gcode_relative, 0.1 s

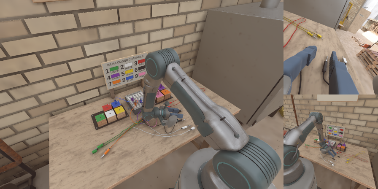R 424 -206 60, -34 -87 -37, -94 32 12, 42. Base. Camera 45 324 760, 66 -40 -64, -54 -84 -3

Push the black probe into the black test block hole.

G91 G1 X-1.8 Y0.7 Z-5.7 A0.0 B0.0 C0.3 S20.6
